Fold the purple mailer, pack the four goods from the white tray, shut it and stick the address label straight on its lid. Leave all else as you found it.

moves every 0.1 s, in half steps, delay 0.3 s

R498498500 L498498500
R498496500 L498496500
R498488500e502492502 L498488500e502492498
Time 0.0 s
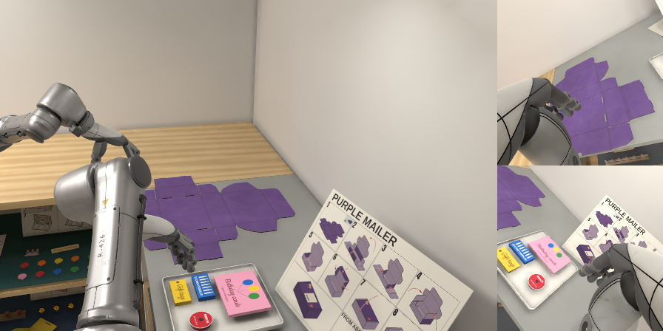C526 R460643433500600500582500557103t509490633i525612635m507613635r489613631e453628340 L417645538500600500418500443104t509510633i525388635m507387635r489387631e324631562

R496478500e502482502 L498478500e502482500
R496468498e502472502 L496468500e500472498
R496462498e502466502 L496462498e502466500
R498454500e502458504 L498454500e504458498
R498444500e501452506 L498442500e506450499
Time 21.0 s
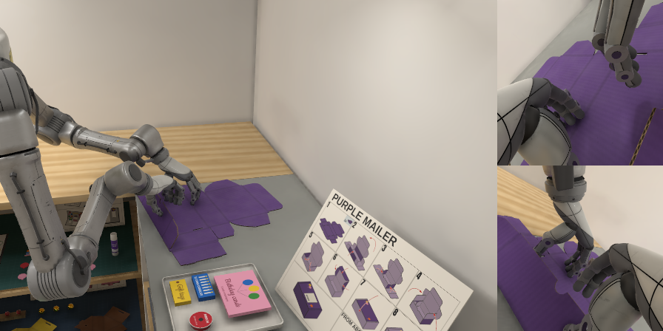C526 R444690575517596523557471577044t514521634i525581635m507581635r489582631e405667459 L450701605500600501400500509072t511494634i525405635m507405635r489406631e341651633

R447486453507496495500t500501500e453494442 Lt501483499i499510500m500505500
R475466441496508503500t500498500e479490455 L494514499t501476497i499515499m500507500
R506448434487516510500t499495500e511492479 L494492499t500483498i499513500
R530440433480520516500t499493500 L492462499t499496499i500508500m500503500
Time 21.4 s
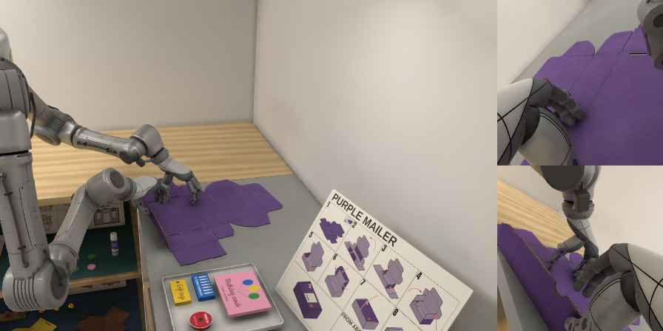C526 R432688569520593532550462578036t515528634i525581635m507581635r489582631e396667451 L450701605500600501400500509068t512489634i525405636m506405635r489406631e341651633

R559448445478520517500 L496430500t497517501i500495500m500498500r500503500
R586464458476518519500 L496412500t497520501i501490500m500495500r499500500
R601478468478516519500 L490412497500498502500r500499500
R604484474480514518500 L481418492498492500500
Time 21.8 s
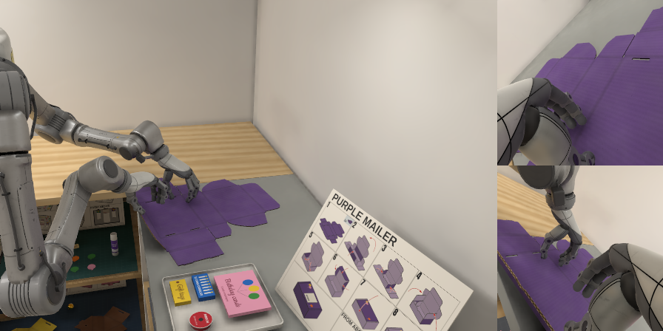C526 R435678556516597521561474575042t514523634i525581635m507581635r489582631e396666445 L449697605497600500400497509044t515474633i524416635m506411635r489406631e342650635

R587486478482512514500 L456442485492482499500
R566488484487510510500 L428470477488472497500
R535492490491506505500 L413492473488468497500e425536473
L411506471488466497500e418538464
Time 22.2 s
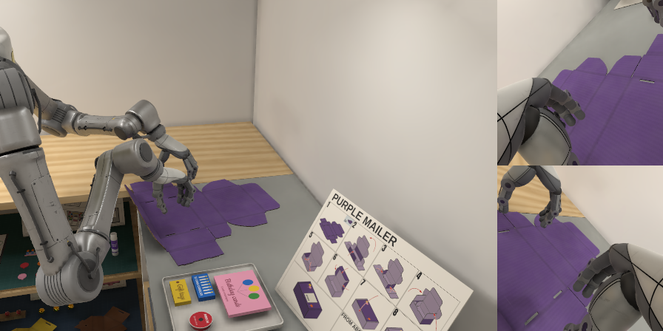C526 R455674549503600505571494570044t514521634i525581635m507581635r489582631e413663451 L446680604498600499400498505068t512491634i525407635m506407635r489406631e343646639

L413512471488466497500
L417512472488468497500
L428510477488474499500
L444508481492480499500
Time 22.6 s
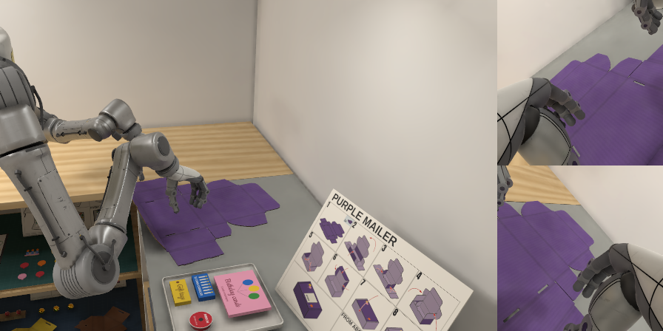C526 R461673547500600500574500567044t514521634i525581635m507581635r489582631e421661454 L429678598502600490402500483068t512492634i525407635m506407635r489405631e328652634

L469506490496488500500
L489502495
hold
hold
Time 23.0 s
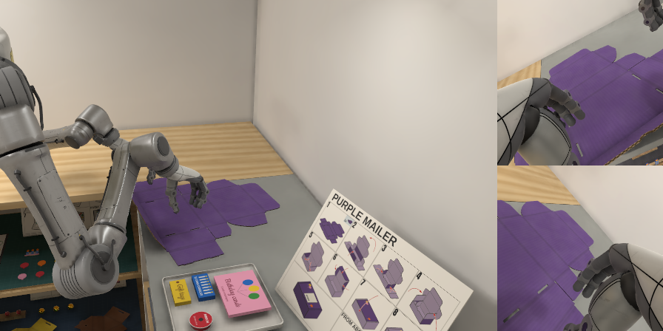C526 R461673547500600500574500567044t514521634i525581635m507581635r489582631e421661454 L416680594506599484406500466068t512492634i525407635m506407635r489405631e312658625

hold
hold
L500512498500496500500t501495500i500504500m500503500r500504500
L502524496500494500500t501492500i500507500m500507500r500507500
L505532495500494500500t502489500i500510500m500510500r500510500
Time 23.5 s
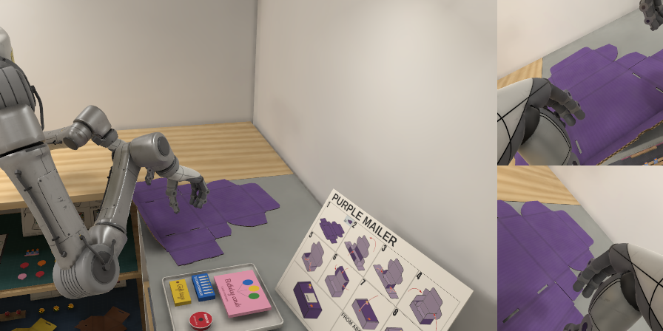C526 R461673547500600500574500567044t514521634i525581635m507581635r489582631e421661454 L416680594506599484406500465068t512492634i525407635m506407635r489405631e311659623

L505532495500494500500t502489500i500511500m500511500r500510500
L504534497500494500500t502490500i500511500m500511500r500511500
L506534499t501491501i500511500m500511501r500511500
L506534501t499503500i500510500m500511500r500511500
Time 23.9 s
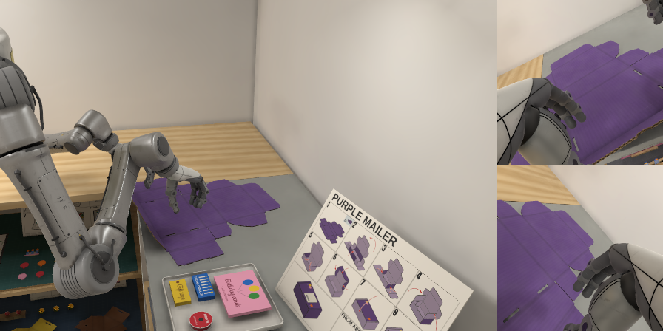C526 R461673547500600500574500567044t514521634i525581635m507581635r489582631e421661454 L417684593506599484408500462055t513484634i525414635m506413635r489412631e310660621

L506532503t500495499i499504499m500501500r500506500
L506530503t501490498i499506499m500502499r500504500
L504526502t501487498i499504499r500502500
L502522502t500502501i500501501m500504500e500500500
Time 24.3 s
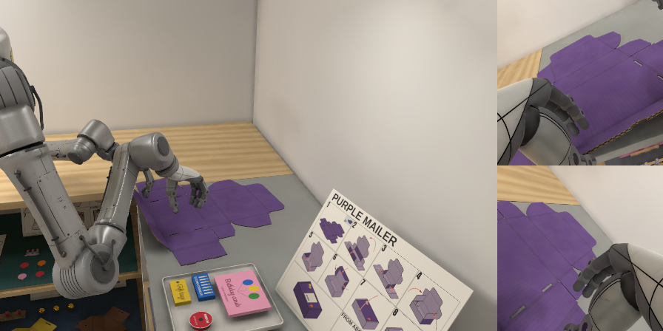C526 R461673547500600500574500567044t514521634i525581635m507581635r489582631e421661454 L418692593507599484409499460031t514475634i525428636m506427636r489426631e310662618

L502516500t500496500i500502500m500501500r500503500e502500502
L502514500t501481494i499511496m500506498r500501500e502500500
L502510500t504467487i498519493m500510497r500503500e502500498
L500508500500498500500t501479492i499513495m500509497r500505498e500500498
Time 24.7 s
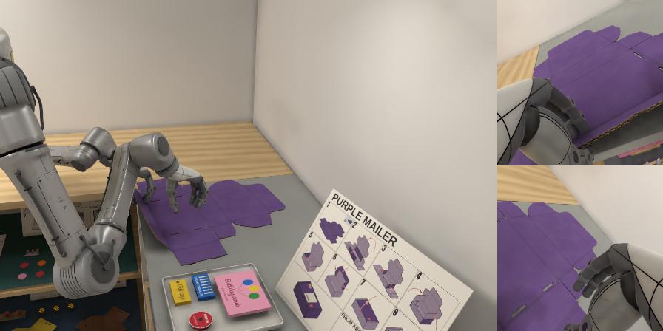C526 R461673547500600500574500567044t514521634i525581635m507581635r489582631e421661454 L420698594507598484409500460020t516467633i524432635m506429635r489430631e309662617

Lt498498500i499508498m500505499r500503499
Lt497502501i500504499m500501500
Lt497504502i500501501m500500501r500499501
Lt497505502i500499501m500498501
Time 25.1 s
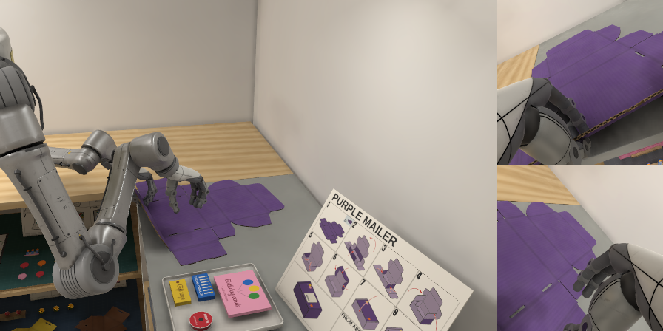C526 R461673547500600500574500567044t514521634i525581635m507581635r489582631e421661454 L421699594508598484409501459002t518455630i524438633m506434633r489434631e309662617

Lt497506502i500498501
L496506500t498494497i499505498m500502499r500502499
L498506500t500478491i499512496m500506498r500504499
L498506500t502470486i498516493m499509496r500505498
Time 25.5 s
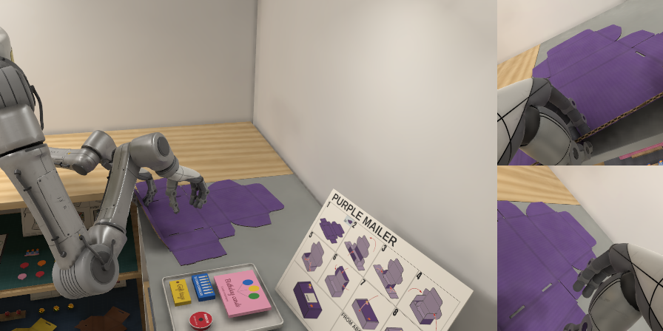C526 R461673547500600500574500567044t514521634i525581635m507581635r489582631e420661454 L421699594508598484409501459008t517461632i524437634m507434634r489434631e309662616

Lt500478490i498515493m499508497r500505499
Lt500478490i497517493m499510496
Lt499478490r500504499
Lt499478489i498517493r500504499
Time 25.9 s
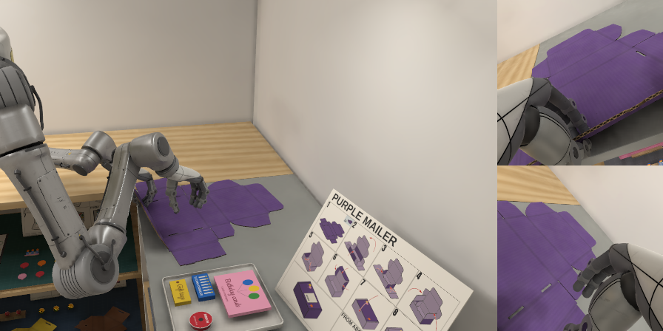C526 R461673547500600500574500567044t514521634i525581635m507581635r489582631e421661454 L421700594508598484409501459002t518456630i524439633m507436633r489436630e309662616

Lt499476489i499518493m500510497
R517502508500502502500m500499500 L498504502500502502500t499476489r500504499
R544504519498504504500 L502504504500504502500t499476489
R573508531495506505500 L509504509500506502500t499475488
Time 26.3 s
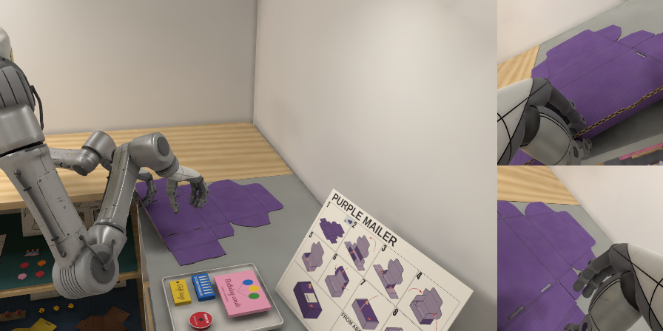C526 R461673547500600500574500567044t514521634i525581635m507581635r489582631e420661454 L421700594508598484409501459000t518455631i523440633m506438633r489438630e309662616

R592510539493508507500e566476554 L516504516500508502500t499474488i495515493r500503499
R601512544493508509500 L522504521500510502500t500471487i494517493m500508497
R603512545493508509500 L522504519500510502500t500471487
R604512543495508507500 L518504516500510500500t499471486i498518492
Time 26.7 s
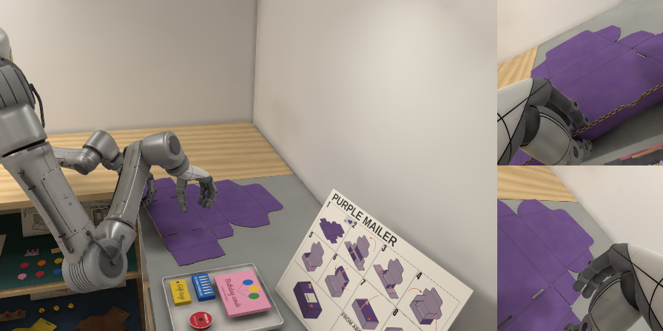C526 R470675551497600498575503566043t514521634i525581635m507580635r489582631e426659459 L422700595507598484408501461000t518457631i527443633m506441633r489441630e310662618

R604510543495510507500 L510504513500508500500t499471486i502520491
R602510542495510507500 L505506509t499470485i503519491
R601510544493510507500 L502508502t499470485
R603510545493508505500 Lt498471485i498518491
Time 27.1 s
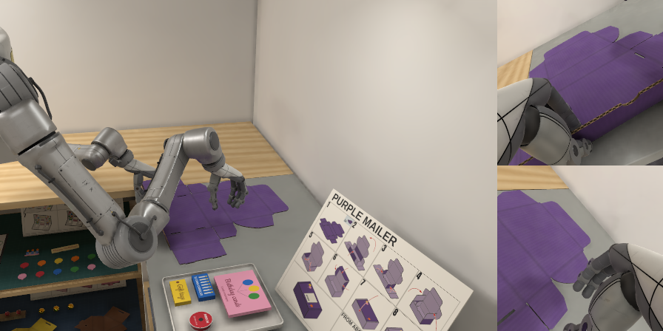C526 R488677558490599493578512561043t514521634i525581635m507580635r489582631e440653473 L426699598506598484406500467000t518457632i518443634m506442633r489442629e315659623

R604512543495508505500 Lt498471485
R592512539495508505500 Lt498471485r500501500
R575508531496508503500 Lt498471486i500519491
R546502522 L498508500t497471486
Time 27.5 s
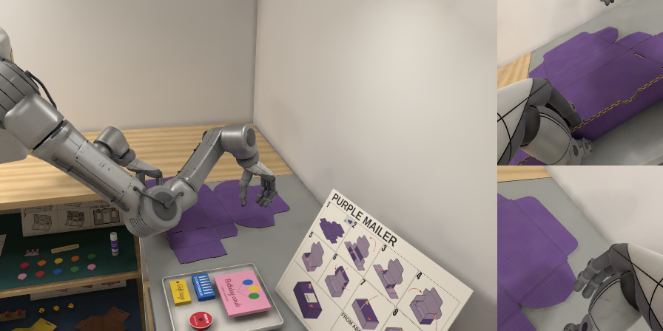C526 R512680568482598489581521555043t514521634i525581635m507580635r489582631e451642489 L427699600506598484405501469000t518456632i522443634m506442633r489442629e315659625

R521500509 Lt497471486r500502500
Lt497471486i496517492
R498498498 Lt497471485i495516492
R498498498 L498508498t497471485m499506497r500503499
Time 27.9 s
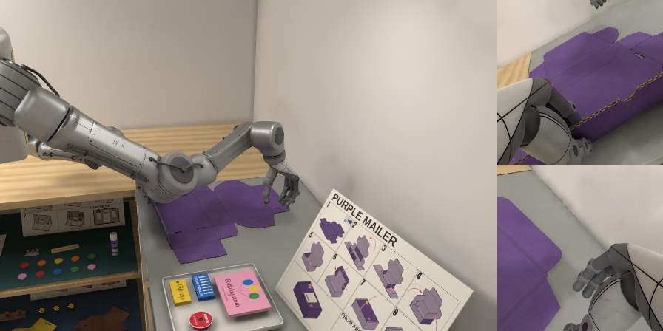C526 R527682575477596486582527550043t514521634i525581635m507580635r489582631e458629504 L427699600506598484405501469000t518456632i525443634m506442633r489443629e315659625

R498498498500500500500 Lt496471485i498518491
Lt496471485i502520490
R500504500 L498508502498500502500t496471485
R503526504 L496506503492500499500t495471486
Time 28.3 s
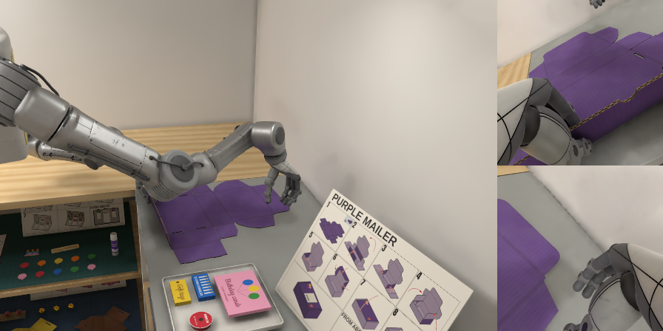C526 R528682575478597487583526550043t514521634i525581635m507580635r489582631e458629504 L427699600506598484405501469000t518456632i519443634m506442633r489443630e315659624

R505548507 L495502505484498496500t495471486i499518491
R503558508 L495500507481498494500t495471486
R500558504500500500500 L493498509479498493500t495471485i497516492
R490552499 L493496507479498493500t495470485i494511495m500504498
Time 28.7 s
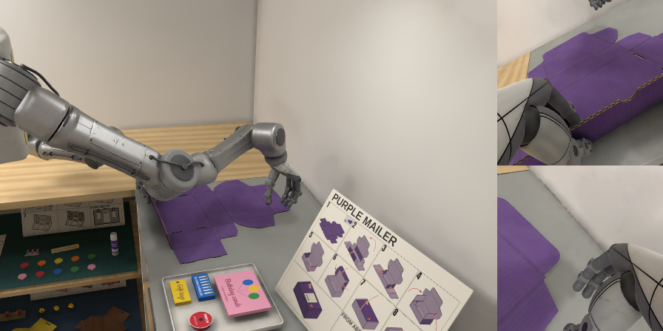C526 R529685575478597487583526550043t514521634i525581635m507580635r489582631e458629506 L427699600507598481405501469000t518456632i522443634m506442633r489443630e315658625

R485540492 L495494505479498491500t495470484i495513494
R475522489 L495492505481498492500t495469485i499518492m500506498
R469506486 L496492503483498494500t494469485i497518492
R466498484 Lt494469485r500503499
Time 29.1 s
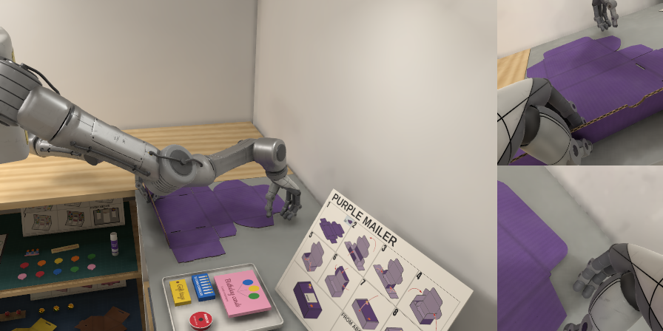C526 R529697577477596486582527550043t514521634i525581635m507580635r489582631e456629511 L427699601511594468405501468000t517457632i522443634m506443633r489443630e310657627

R467498486 Lt494469484i499519491
R479498491 L502500496508500503500t494468484i501520490m500504498
R490496497i501496500e505498495 L503504492517500506500t494468484i500519490
R494482497i501496500 L503504490521500509500t493468484i498516492
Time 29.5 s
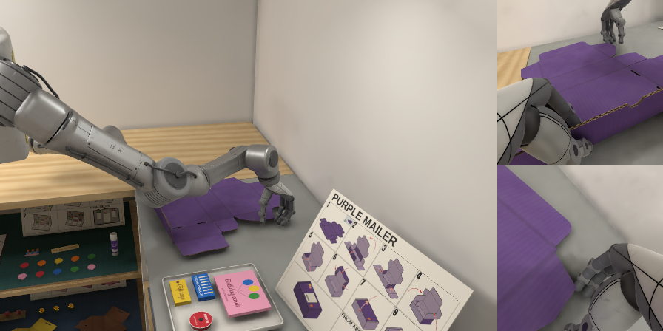C526 R523700574478597487583526550044t514521634i524583635m507580635r489582631e453636505 L426698602515589458406501467000t517458633i519444634m506444633r489444629e307656628

R490462497i501495500 L505504489523500509500t493468484i497515493r500503498
R482440496 L505504489523500509500t493468484i496513494
R473424493i500495500 L504508486523500509500t493468483
R463416490500498500500 L503518488517500506500t493468484m500504499r500502499
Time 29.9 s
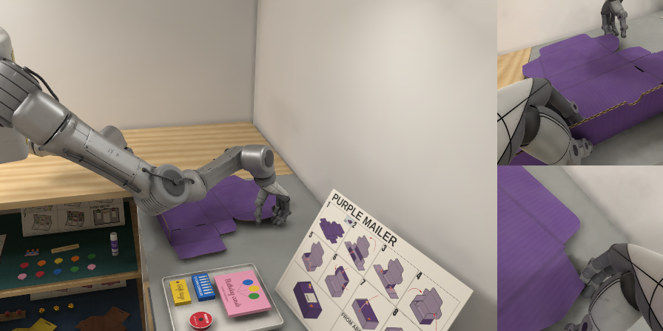C526 R521699573478597487583526550044t514521634i525583636m507580635r489582631e452637501 L426699601512593467406500467000t517458633i526445634m506444633r489444630e309657626

R451414486500496498500i500494499 L503526488511502505500t493468484
R442420481502494496500i501493499 L501526490507502505500t504466483i496517492m500507497r500500501
R434428478507490493500i501493499 L501526492t504466483
R425438471509486489500 Lt504466483i497517491m500506496
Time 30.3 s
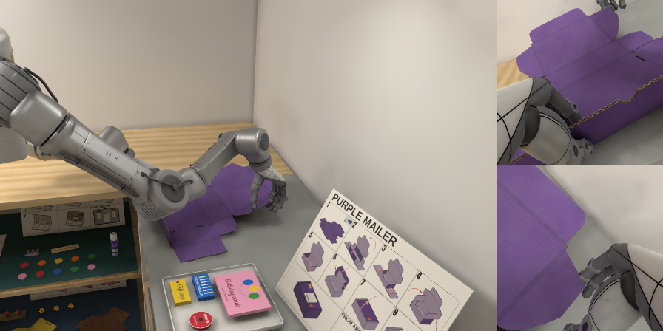C526 R516684572478597487583525550045t514521634i524583636m507580635r489582631e453638496 L427699601508598481406501466000t517458633i525445634m506444633r489445629e314659624

R419446468512480485500i500495500 Lt504466483i500518491r500502499
R419456468512474485500 Lt504466483
R425468467512470487500e476522431 Lt504466483
R433480470509468489500e478516431 Lt504466483
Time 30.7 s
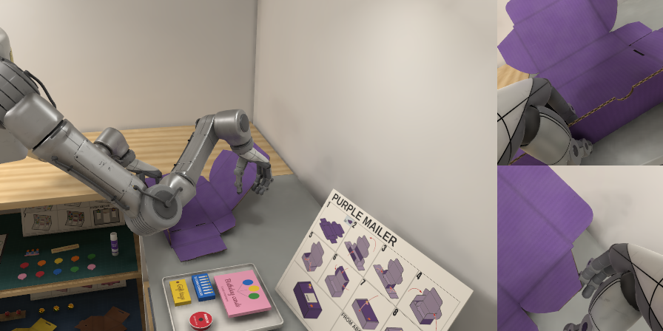C526 R504669568486599491582517555043t514521634i525580635m507580635r489582631e450644486 L427700600506598484406501467000t517458633i521445634m506445633r489444630e315660623

R437488470509468491500i501498499 Lt504466483
R443494473509466493500i501499499 Lt504466483
R445500475511466495500i501500500 Lt504466483i498517492m500505498
R447506473508466497500 Lt504466482
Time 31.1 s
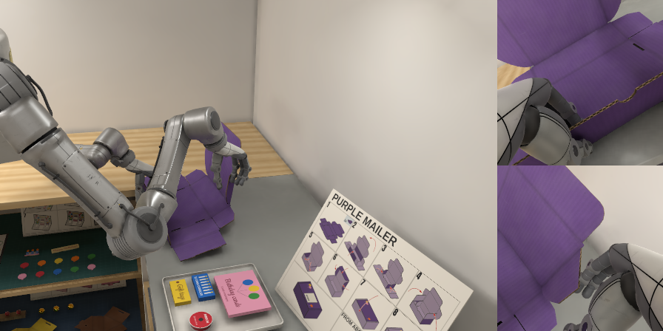C526 R489661561498600498571502571042t514521634i525578635m507580635r489582631e444650471 L427700600506598484406501467000t517458633i523445634m506445632r489445629e315660623

R447510473506466497500i500501500 Lt504465482
R447516473504466498500 Lt504465482
R445522473502466500500 Lt504465482
R443532473502466502500 Lt504465482
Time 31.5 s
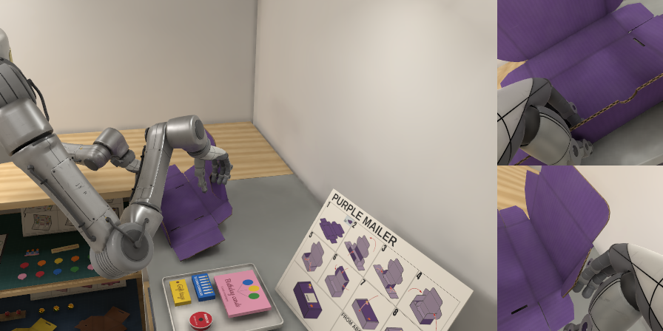C526 R479661557503600505555494584042t514521634i525579635m507580635r489582631e438652458 L427700600506598484406501467000t517459633i523446634m506445632r489445629e315660623

R443538475502466502500 Lt504465482
R450540478500470502500i501501501 Lt504465482
R466532484500478502500i500501501 Lt504465482
R500502498500498500500 Lt504466483
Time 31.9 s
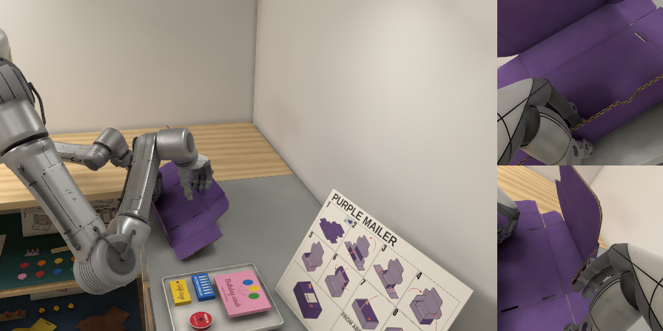C526 R467664552503600508533491594043t514521634i525579635m507580635r489582631e434651446 L427700600506598484406501467000t517459633i523446634m506445632r489445629e315660623

R531472512500518500500 Lt504466483
R553456525500530500500 Lt504466483
R561458529500536502500 Lt504466483
R563468530498538502500 Lt504466483
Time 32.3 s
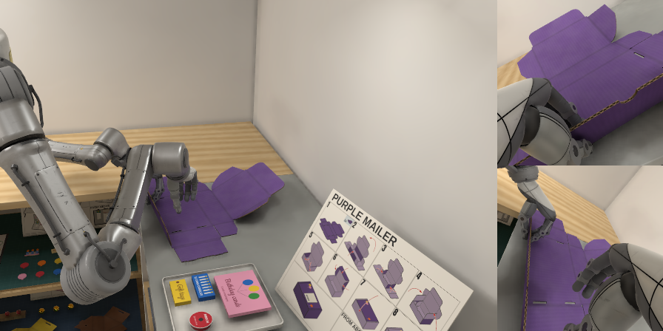C526 R459671548501600509517491598043t514521634i525580636m507580635r489582631e431650440 L427700600506599484406501467000t517458633i523445634m506445632r489445629e315660623

R561476529496538500500 Lt504465483
R559482527494536501500 Lt504466483
R557488527491536505500 Lt504466483
R559496527489536507500 Lt504466483
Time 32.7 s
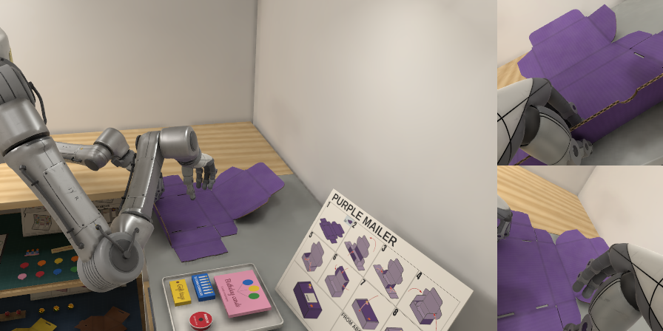C526 R469664553502600508536492593043t514521634i525580636m507580635r489582631e436651451 L427700600506598484406501467000t517459633i523445634m506445632r489445629e315660623

R561504527487534507500 Lt504466483
R565510530487534508500 Lt504466483
R569518530489534511500 Lt504466483
R571528529489530511500 Lt504466483
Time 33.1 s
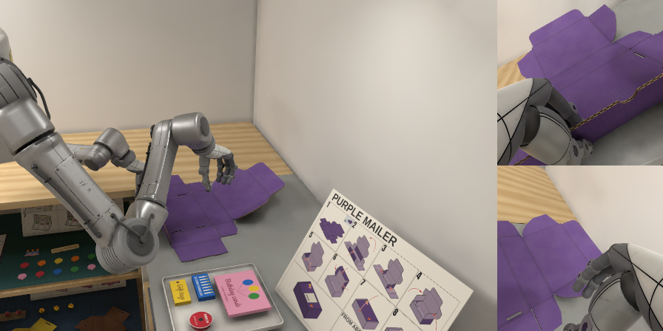C526 R483661559500600502562499579043t514521634i525580636m507580635r489582631e442650464 L427700600506599484406501467000t517458633i523445634m506445632r489445629e315660623

R574534521488526513500 Lt504466483
R576536505489522511500 Lt504466483
R568532486493518509500 Lt504466483
R542524453498512502500 Lt504465483
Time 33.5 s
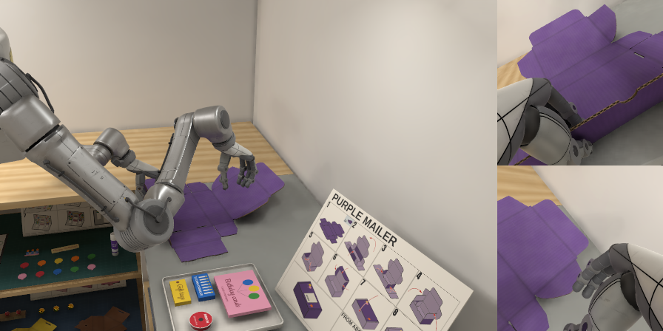C526 R495663564492600495576510564043t514521634i525580636m507580635r489582631e448646479 L427700600506598484406501467000t517458633i523445634m506445632r489445629e315660623

R509516429503506494500 Lt504465482
R462518427503508492500 Lt504465482
R430522441503510494500 Lt504466482
R427522457502510496500 Lt504466483
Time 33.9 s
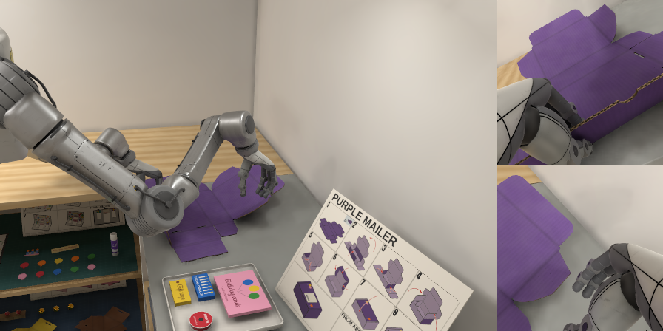C526 R509671562483598490584520550043t514521634i525580636m507580635r489582631e451643483 L427700600506598484406501467000t517459633i523445634m506445632r489445629e315660623

R441518469500508498500 Lt504466483
R468510484 L498518496500500502500t504466483
Lt504466482
Lt504466482
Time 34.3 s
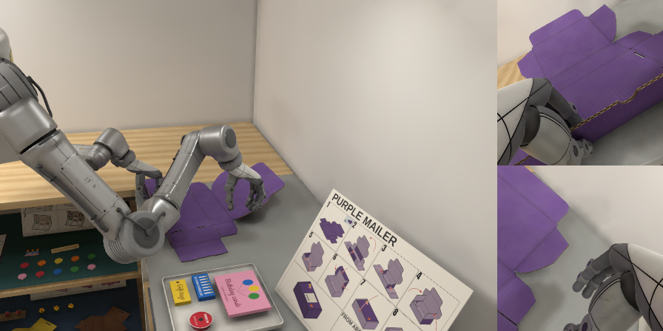C526 R499674550487599494588514546043t514521634i525580636m507580635r489582631e441651470 L427700600507598484406501467000t517458633i523445634m506445632r489445629e315660623

Lt504466483
Lt504466483
Lt504466483
Lt504466483
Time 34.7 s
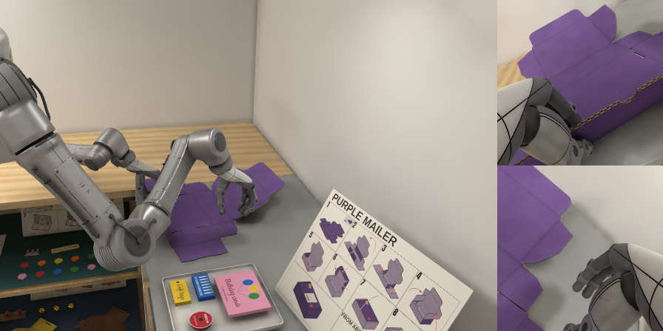C526 R495676548487599494589514544043t514521634i525580636m507580635r489582631e438653468 L427700600507598484406501467000t517458633i523445634m506445632r489445629e315660623

R502502498 Lt504466483
Lt504466482
Lt504466482
R500500500 Lt504466483
Ri500501500 Lt504466483
R500500502504496498500t499497500i500504499m500503500r500503500 Lt504466483
R500500502511486495500 Lt504466483
R498502502515478494500i500502500m500503500r500502500 Lt504466483
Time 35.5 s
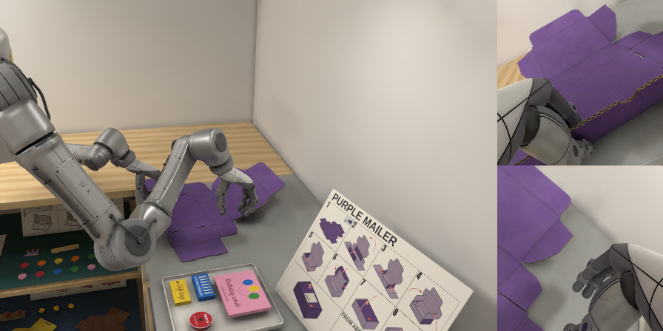C526 R495676547487599493589515544043t514521634i525580636m507580635r489582631e438653468 L427700600507598484406501467000t517458633i523445634m506445632r489445629e315660623

R498504502517474492500 Lt504466483
R500502504521470492500 Lt504466482
R500504504521470492500 Lt504466482
R500504504521470492500 Lt504466483
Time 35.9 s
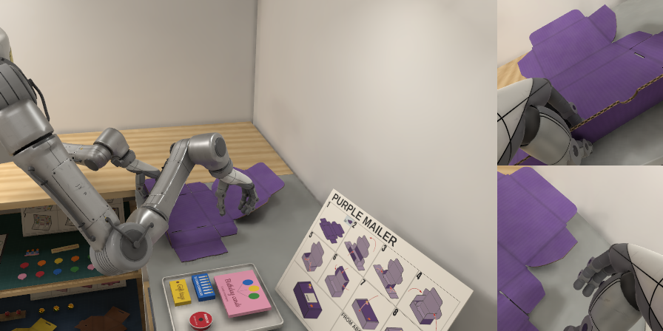C526 R495676548491600499584508554049t513518634i525584635m507583635r489584631e437654464 L427700600507598484406501467000t517458633i523445634m506445632r489445629e315660623

R500506504521470492500 Lt504466483
R500504504521468492500 Lt504466483
R500506504521468492500 Lt504466482
R502504504521470492500 Lt504466483
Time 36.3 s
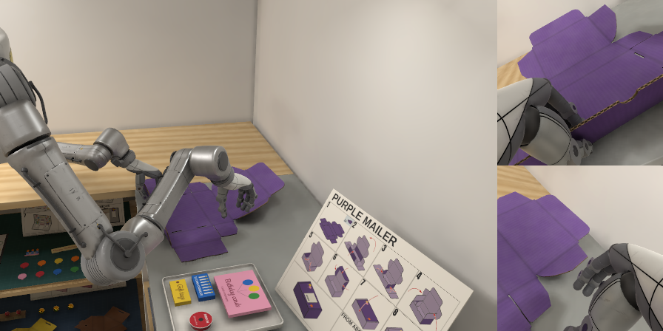C526 R495677550495599512570495571049t513518634i525583636m507584635r489584631e435654456 L427700600507598484406501467000t517458633i523445634m506445632r489445629e315660623

R502504504521470492500 Lt504466483
R500506504521470492500 Lt504466483
R500506504521470492500 Lt504466483
R502506504521470492500 Lt504466483
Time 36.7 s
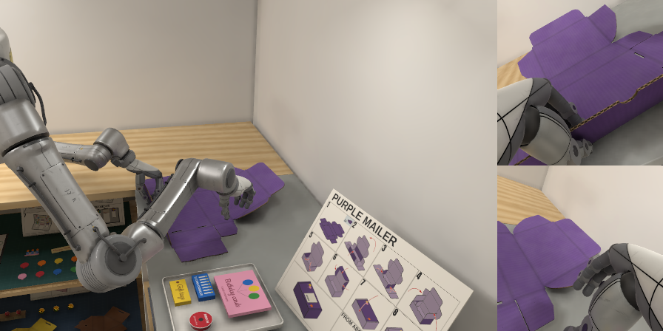C526 R495678552497597525551480583049t513518634i525583636m507584635r489584631e435651448 L427700600507598484406501467000t517458633i523445634m506445632r489445629e315660623

R502504504521468492500 Lt504466482
R502506504521468492500 L498516498496500500500t504466482
R502506504521468492500 L498512502488500497500t504466483
R502506504521470492500 L496506503482498496500t504466483e482492512
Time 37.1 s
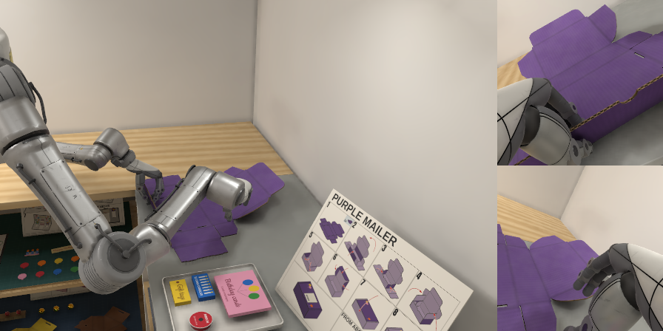C526 R495679553496593537533466588049t513518634i525583636m507584635r489584631e438646442 L427700600507598484406501467000t517458633i523445634m506445632r489445629e315660623

R503502506521470492500 L495500505481498494500t504466483
R501502508521468494500 L495496505479498491500t504466483
R499502508519468492500 L493492507479498491500t504466483i497518491
R497502508519468492500 L493488507479498491500t504466482i497518490
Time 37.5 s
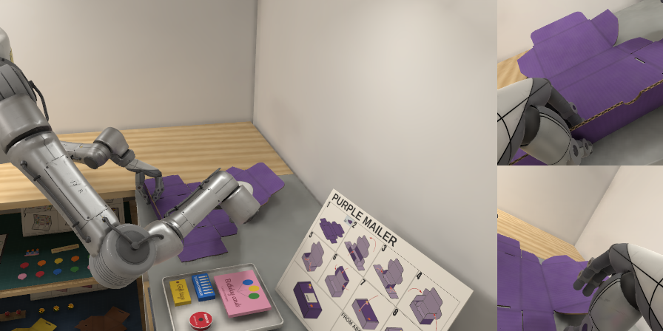C526 R495680554492587549511452587049t513518634i525583636m507584635r489584631e444641441 L427700600509597477406501466000t517458633i524445634m506445632r489445629e313659624

R497504506519468492500 L493488507481498492500t504466482m499507497
R497522510517474494500 L495492505487498494500t504466482
R494550517513482495500 L498496502492500497500t504466483
R492568517 L500498500496500500500t504466482i496517491
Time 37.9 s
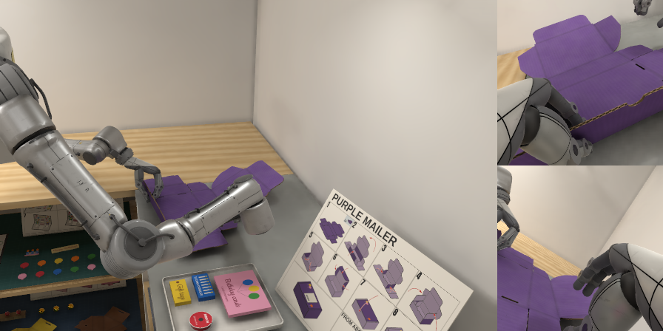C526 R496681557483578560487438577049t513518634i525583636m507584635r489584631e446643449 L427698601515591462406501465000t517458633i525445634m506444632r489444629e308657626

R492566513 Lt504466482
R490550515 Lt504466482
R487526525 Lt504466482
R486508533 L496500500t504466482
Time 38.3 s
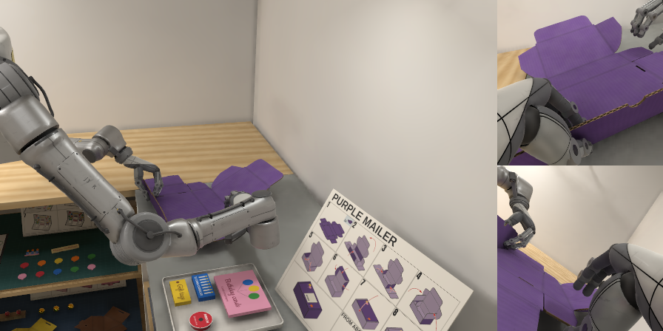C526 R494691560478574564477433570049t513518634i525583636m507584635r489584631e447645462 L427697602517589459406501465000t517458633i525445634m505444632r489444630e306656627

R484502536 Lt504466482
R487498527 L498502498504500502500t504466482
L501504494511500505500t504466482
R496496502 L503504490517500508500t504466482
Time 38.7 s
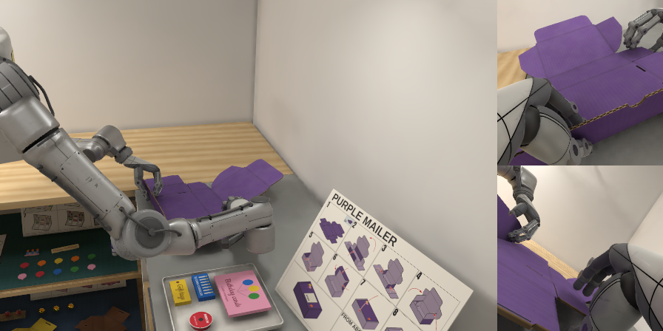C526 R492696565478574563477433571049t513518634i525583636m507584635r489584631e446647468 L426698602517589459406501465000t517458633i525445634m505444632r489444630e306656627

R496494502 L503506488521500509500t504466482
R496490503 L503506490523500509500t504466482i496518491
R496490503e508494501 L501506490521500509500t504466483
R498490504e508494501 L501512492519500508500t504466483r500503499
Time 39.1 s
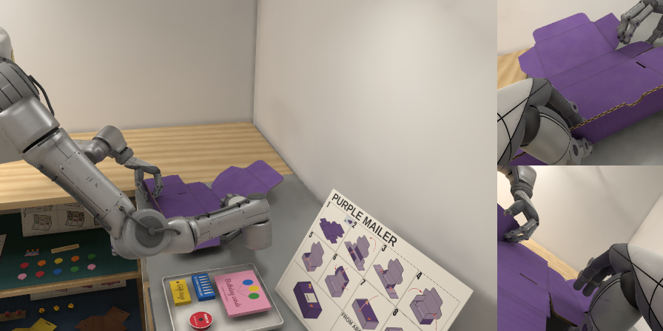C526 R491696568479574563477433571050t513517634i525583636m507584635r489584631e446648470 L427699601513594467406501465000t517458633i525445634m505444633r489444630e309657626

R498488504t500502501 L501520492513500506500t504466483
L498520496507500505500t504466483
L498520496t504466482i497517491
Lt504466482
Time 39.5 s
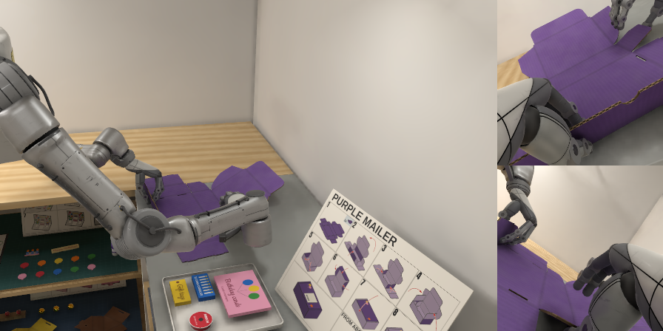C526 R491694569479574563477433571051t513517634i525583636m507584635r489584631e446647469 L427700600508598482406501465000t517458633i524445634m505444633r489444630e313659623

Rt500503500 L498520498t504466482
Rt501503499i500499500 Lt504466482
R497488508500498500500t500502499i500496500m500496500r500496500 Lt504466482
R494472519i500495500m500495500r500495500 Lt504466483
